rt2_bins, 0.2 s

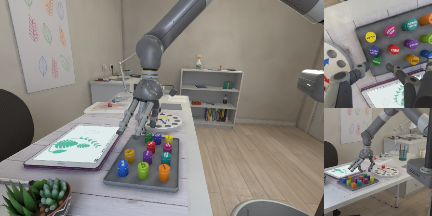R 633 268 80, 0 5 -100, -6 100 5, 42, tips 0 -34 176, 30 125 156, 0 32 178, -30 125 156. Base. Camera 323 730 323, 46 -84 -30, -87 -49 3

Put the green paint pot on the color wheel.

0 128 128 126 128 128 128 184 128 128 128 128 128 128 128 128 128 128 128 128 128 128 128
